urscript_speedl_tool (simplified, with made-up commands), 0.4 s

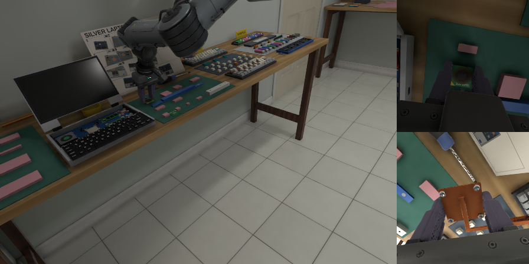R -81 337 1201, 0 100 0, -29 0 96, 59. L -246 423 921, -18 97 18, 72 0 69, 34. Base. Camera 446, -5 55 83, 100 8 0

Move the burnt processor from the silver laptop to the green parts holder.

right: speedl(in_tool([0.000, 0.000, 0.000, 0.00, 0.00, 0.00]), a=5)
right: rq_move(111)
left: speedl(in_tool([-0.004, 0.001, 0.015, 0.00, -0.01, 0.00]), a=5)
left: rq_move(122)
set_base([0.000, 0.000, 0.000])
